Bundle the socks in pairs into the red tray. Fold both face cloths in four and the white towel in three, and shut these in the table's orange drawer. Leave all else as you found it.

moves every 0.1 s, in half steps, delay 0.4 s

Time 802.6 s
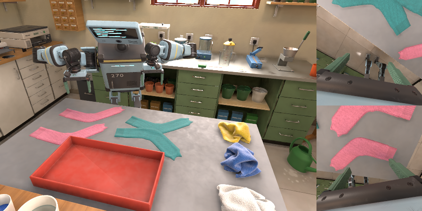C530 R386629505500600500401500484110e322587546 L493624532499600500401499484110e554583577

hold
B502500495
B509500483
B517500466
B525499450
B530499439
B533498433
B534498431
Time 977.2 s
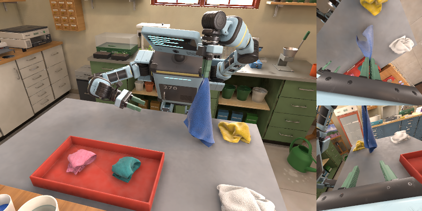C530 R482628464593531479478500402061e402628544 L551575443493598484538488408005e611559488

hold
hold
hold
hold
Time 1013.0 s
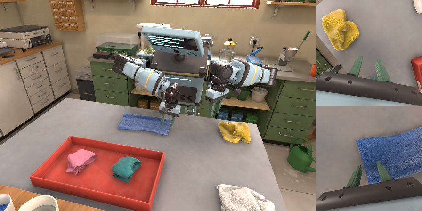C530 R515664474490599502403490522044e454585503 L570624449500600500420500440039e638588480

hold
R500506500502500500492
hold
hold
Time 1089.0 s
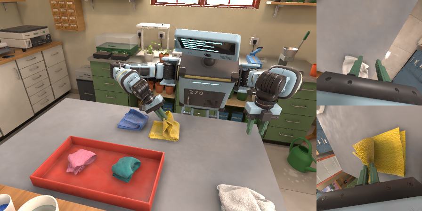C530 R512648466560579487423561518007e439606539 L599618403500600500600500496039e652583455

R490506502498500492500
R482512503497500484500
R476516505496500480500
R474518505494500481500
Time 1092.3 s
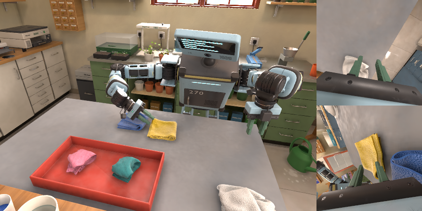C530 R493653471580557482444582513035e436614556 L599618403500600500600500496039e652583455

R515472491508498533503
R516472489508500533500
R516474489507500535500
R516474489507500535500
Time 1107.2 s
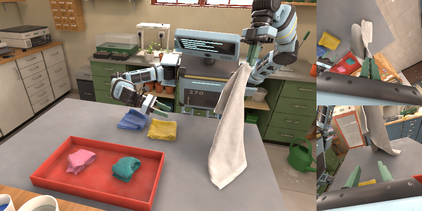C530 R515626449593531479478500402050e441620533 L587555425483593467540476412005e647554472

hold
hold
hold
hold
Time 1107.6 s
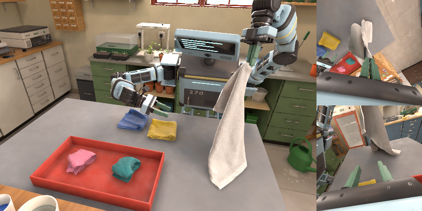C530 R515626449593531479478500402050e441620533 L587555425483593467540476412005e647554472

hold
hold
hold
hold
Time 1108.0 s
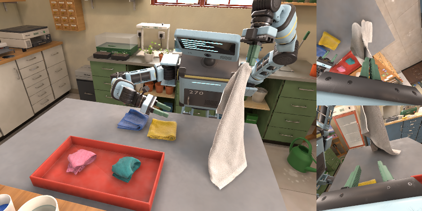C530 R515626449593531479478500402050e441620533 L587555425483593467540476412005e647554472

hold
hold
hold
hold
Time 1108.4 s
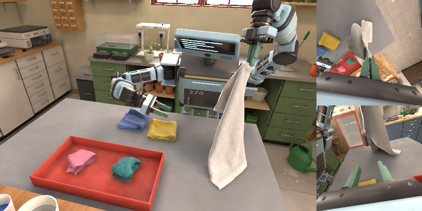C530 R515626449593531479478500402050e441620533 L587555425483593467540476412005e647554472

hold
hold
hold
hold
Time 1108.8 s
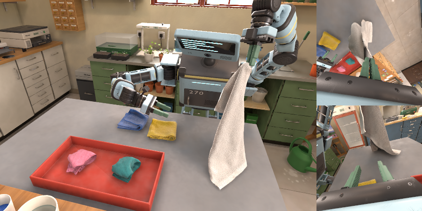C530 R515626449593531479478500402050e441620533 L587555425483593467540476412005e647554472

hold
hold
hold
hold
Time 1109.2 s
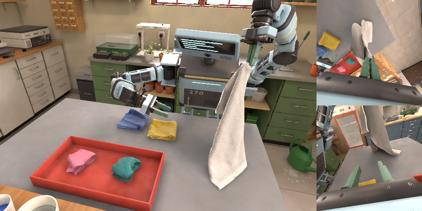C530 R515626449593531479478500402050e441620533 L587555425483593467540476412005e647554472

hold
hold
hold
hold
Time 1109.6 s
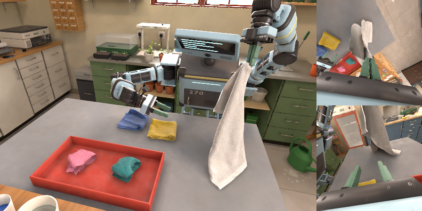C530 R515626449593531479478500402050e441620533 L587555425483593467540476412005e647554472

hold
hold
hold
hold
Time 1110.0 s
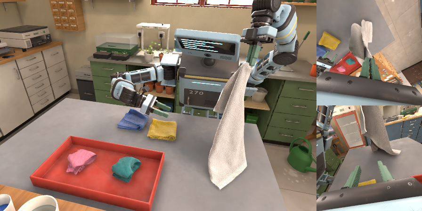C530 R515626449593531479478500402050e441620533 L587555425483593467540476412005e647554472

hold
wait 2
R516492487500492500500
R531484472500484500500
R541480459500478500500
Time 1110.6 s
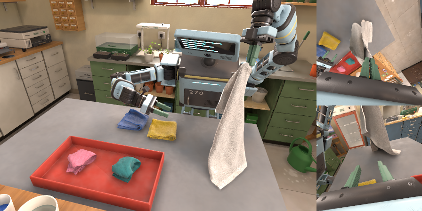C530 R515626449593531479478500402050e441620533 L587555425483593467540476412005e647554472

R545478457502478500500e548508409
R547476456502478498500
R547478460499478496503
R548480466499480496500e561510425
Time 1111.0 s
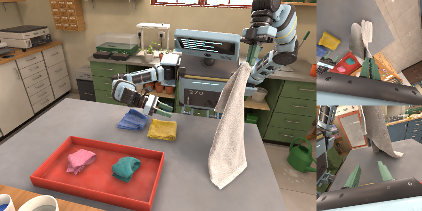C530 R520624445594531486486500401050e443620526 L587555425483593467540476412005e647554472

R548482472499482496500e561516435
R545488479499484496500
R544490485500486498500
R545490489500486498500
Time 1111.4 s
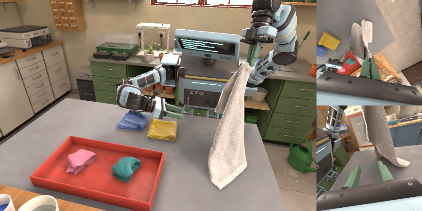C530 R530619436596529503503500400053e454621508 L587555425483593467540476412005e647554472

R545490491500486498500
R543490490502488498497
R541492490502490498500e548504466
R539494490500490498500e547502471
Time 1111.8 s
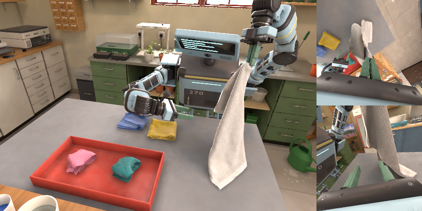C530 R540617432595527514515500401053e466623496 L587555425483593467540476412005e647554472

R539496490500490498500
R535492491500490500500
R529496494502492500500
R516498497
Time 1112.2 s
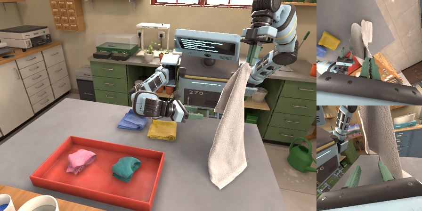C530 R549615430594526523524500403050e476622489 L587555425483593467540476412005e647554472

hold
hold
hold
R511500504
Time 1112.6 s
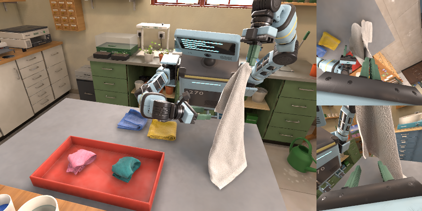C530 R556614428592525529530501405050e486621484 L587555425483593467540476412005e647554472

R520500508500502500497
R527500511
R527502513500504500500
R531502514500504500500
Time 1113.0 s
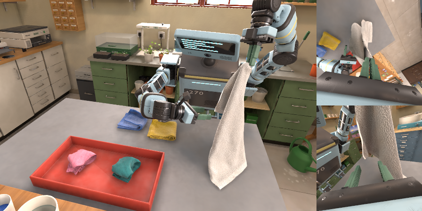C530 R556614428592525529530501405050e486621484 L587555425483593467540476412005e647554472

R531500514500504500497
R531500514500504500500e493504503
R529502515
R527502513500504500500
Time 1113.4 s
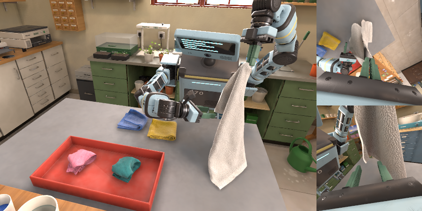C530 R562614431593525527528501404047e485623484 L587555425483593467540476412005e647554472

R529500511
R524502510500502498500
R522500510500502498497
R511500506500502500497
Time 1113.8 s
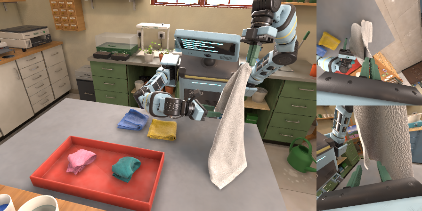C530 R568614434594525525526501403044e484624485 L587555425483593467540476412005e647555472

hold
hold
R500500500
hold
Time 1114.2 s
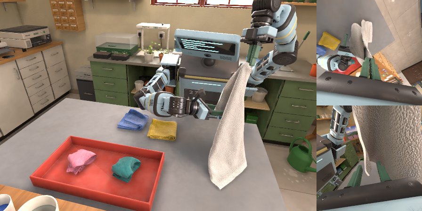C530 R574614436594524523524500403041e484626485 L587555425483593467540476412005e647554473

hold
R500500500500500500494
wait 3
R500500500500500500490
hold
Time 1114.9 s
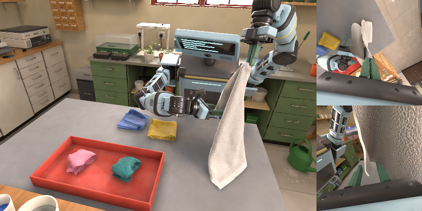C530 R574614436594525523523500403035e484626485 L587555425483593467540476412005e647554472

R502500502
hold
R500502500500500500491
R500502500
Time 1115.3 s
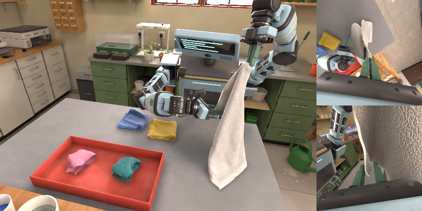C530 R574614436594525523523500403025e484626485 L587555425483593467540476412005e647554472

hold
hold
hold
hold
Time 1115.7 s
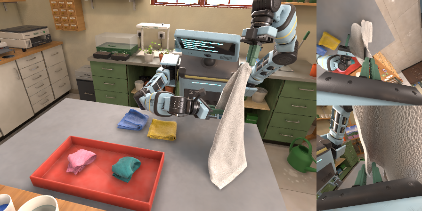C530 R574615436594525523523500403016e484626485 L587555425483593467540476412005e647554472

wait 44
R500500500500500500492
hold
hold
hold
R500500500500500500495
hold
hold
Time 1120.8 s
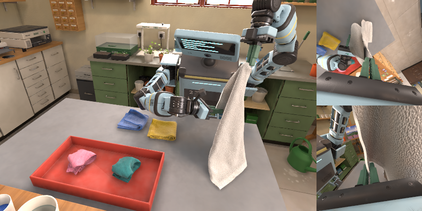C530 R574615436594525523523500403006e484626485 L587555425483593467540476412005e647554472

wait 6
Re512520498
Re522536498
Re530542496
Re530538498
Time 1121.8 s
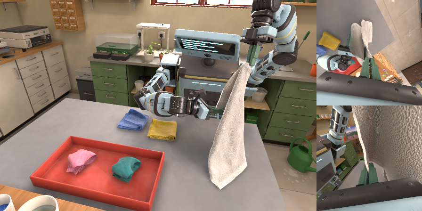C530 R574615436594525523523500403003e484626485 L587555425483593467540476412005e647554472

Re530536498
Re532532498
R500500500e536532499
R492492500496504503500e520518500 L504498497498502500500
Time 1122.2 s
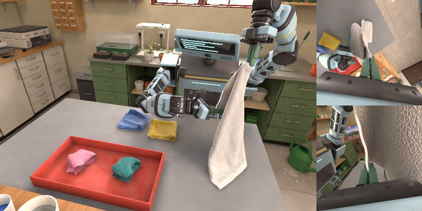C530 R574615436594525523523500403003e488632485 L587555425483593467540476412005e647554473

R479480498491510508500e492496502 L509496492496502501500
R469470498486514513500 L514492489494504501500
R465464499484516513500 L516490487494506501500
R465462499482516514500 L515492485492506502500
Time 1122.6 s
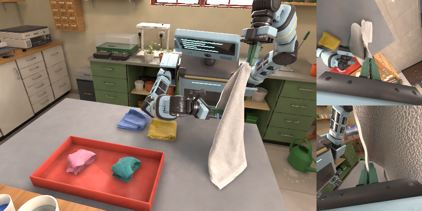C530 R574615436594524523524500403003e495639484 L587555425483593467540476412005e647554472

R463460499483518516500 L517492484492504502500
R465458497483518516500 L517492484492506502500
R469458496482518514500 L515490485492506502500
R474460493484516513500 L515492485492504500500
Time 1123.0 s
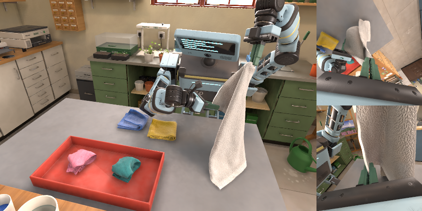C530 R568609436594533512515494401003e491636485 L589554423481592464538473411005e649555472

R478462490486516513500 L515490485494504499500
R482462489487516515500 L513490485494506501500
R483462487485518515500 L511490484492506502500
R485462487485518515500 L511490484492504502500
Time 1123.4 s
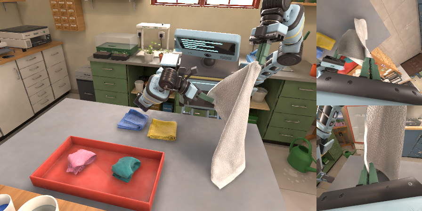C530 R561600435590544495504482402003e483628486 L593552420479589460535469412005e652555472

R485462485487518517500 L509488484492504502500
R484462483487516517500 L509488482492504500500
R486462482487516517500 L511488482492504500500
R486462480487518517500 L509488482492504502500
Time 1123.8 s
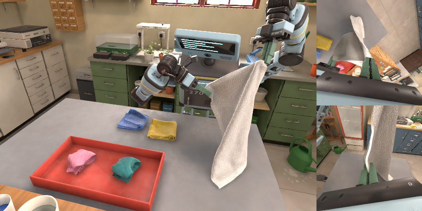C530 R556592432583552480495471404003e480619486 L596550416477587456532464412004e654555472

R486462480487518519500 L509488482492504502500
R488462480487518519500 L509488482492504502500
R488460480487518519500 L509488482490504502500
R490460480489518516500 L507488482490504500500
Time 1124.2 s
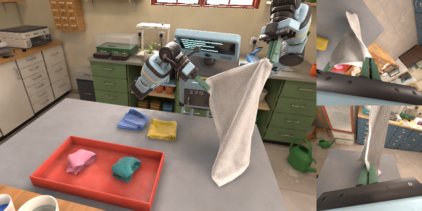C530 R553584429573559465487461409003e480609486 L598548412475584452530460413004e655555472

R490458480489516516500 L507490482492504500500
R490458478489516518500e520440506 L505490483492504502500
R490456478491518518500 L504490481490504502500
R492454479491518516500 L504490481490504500500e500510492
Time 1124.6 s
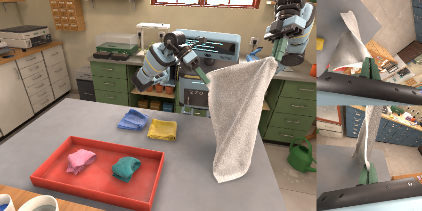C530 R550575424559564451482451415003e482598486 L600545409473581448528455415004e656556472

R493452477491518518500 L504490481490504500500e498512488
R491448475492518520500 L504492481490504502500e502512489
R491444475492520520500 L504492479488504502500e504512491
R493440477494522520500 L504492479488504502500e506512491
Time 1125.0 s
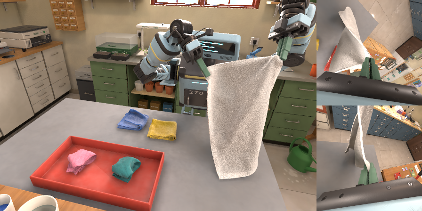C530 R548566420543567440479443421003e486586488 L601543405471577444526450417004e656556472

R493442477494520520500 L502492481488504502500e504510491
R493448477494518520500 L502494481490504502500e505510493
R496456478493516518500 L503494483490504500500
R497468486494512511500 L502496489492502500500
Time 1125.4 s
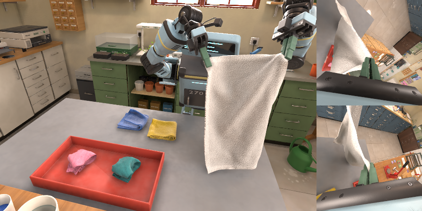C530 R546555415525568431477435427003e495574490 L602541400468573439524444421004e656559470

R499486494 L501498496496500501500
R498496498
hold
hold
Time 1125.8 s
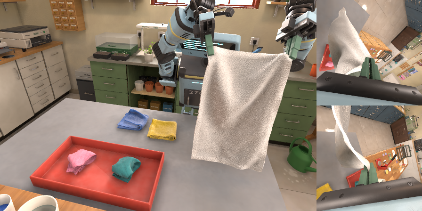C530 R545544410506568427477430433003e510562494 L602540396466568435522439424004e657561469

hold
hold
hold
L502500500
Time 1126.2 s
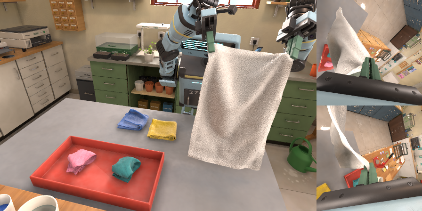C530 R544542409503567426477428434003e513560495 L603540396466567434522437425004e657561468

hold
hold
hold
hold
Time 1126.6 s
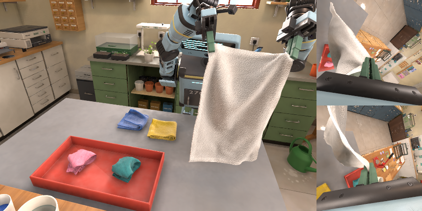C530 R544542409503567426477428434003e513560495 L603540396466567434522438425004e657561468

hold
hold
hold
hold
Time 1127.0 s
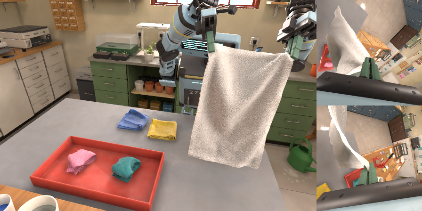C530 R544542409503567426477428434003e513560495 L603540396466567434522438425004e657561468

hold
hold
hold
hold
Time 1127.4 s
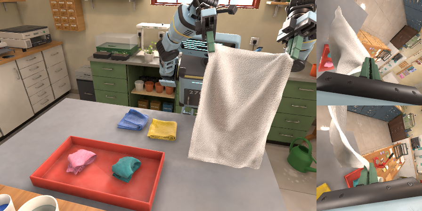C530 R544542409503567426477428434003e513560495 L603540396466567434522438425004e657561468

hold
hold
hold
hold
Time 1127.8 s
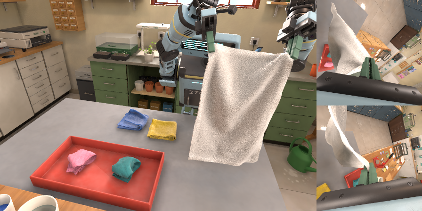C530 R544542409503567426477428434003e513560495 L603540396466567434522438425004e657561468

hold
hold
hold
hold
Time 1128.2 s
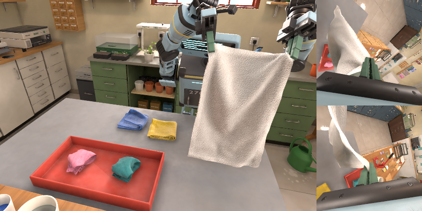C530 R544542409503567426477428434003e513560495 L603540396466567434522438425004e657561468

hold
hold
hold
hold
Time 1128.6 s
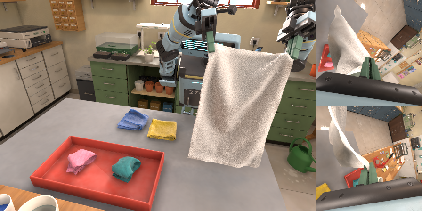C530 R544542409503567426477428434003e513560495 L603540396466567434522438425004e657561468

hold
hold
hold
hold
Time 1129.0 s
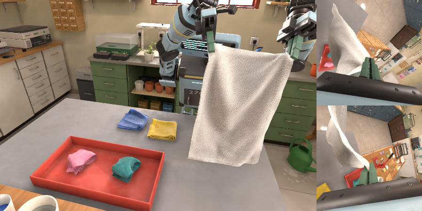C530 R544542409503567426477428434003e513560495 L603540396466567434522438425004e657561468

hold
hold
hold
hold
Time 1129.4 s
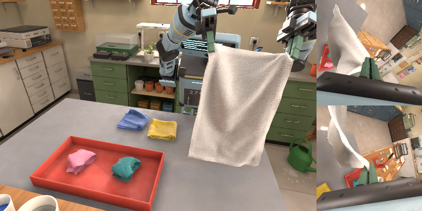C530 R544542409503567426477428434003e513560495 L603540396466567434522438425004e657561468

hold
hold
hold
hold
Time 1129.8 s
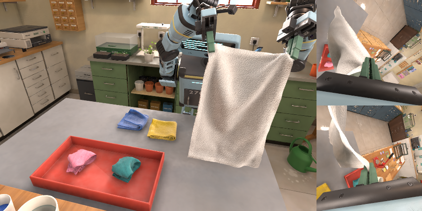C530 R544542409503567426477428434003e513560495 L603540396466567434522438425004e657561468

hold
hold
hold
hold
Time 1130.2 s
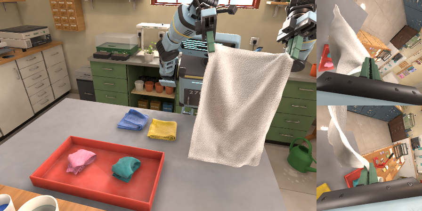C530 R544542409503567426477428434003e513560495 L603540396466567434522438425004e657561468

hold
hold
hold
hold
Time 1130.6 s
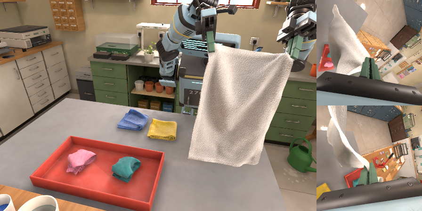C530 R544542409503567426477428434003e513560495 L603540396466567434522438425004e657561468

hold
hold
hold
R498500488492500500500 L498500488494500499500
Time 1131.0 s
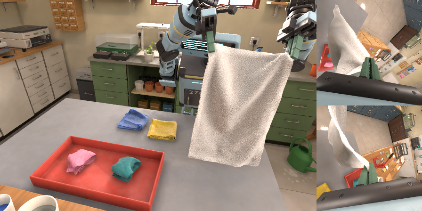C530 R544542409503567426477428434003e513560495 L603540396466567434522438425004e657561468

R495500474485498499500 L495500476486500501500
R492502467483498495500 L494502467482500499500e503524483
R493502465481498496500 L493502463480500500500
R491502465479498496500 L493502463480500500500
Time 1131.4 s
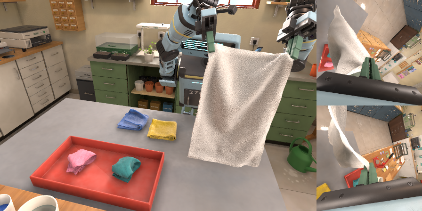C530 R544542409503567425477428435003e513560495 L603540396466566434522437425004e657561468

R494500467479498496500 L494500467482500499500
R493502475485498495500 L495504474485500499500
R497504484489498494500 L499504484489500498500
R500504498495498493500 L502506498493500497500
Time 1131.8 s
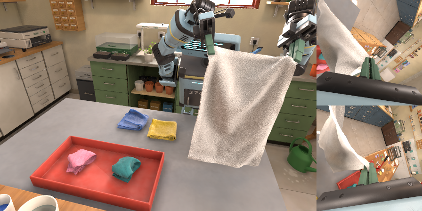C530 R542543401506555416476420446003e507566492 L601540387466556424522427436004e658566465

R502508510501496494500 L502508510499500496500
R505514524507494493500 L505514524505500493500
R504520534511494492500 L508518533509502492500
R506522544513494491500 L510524543511502492500
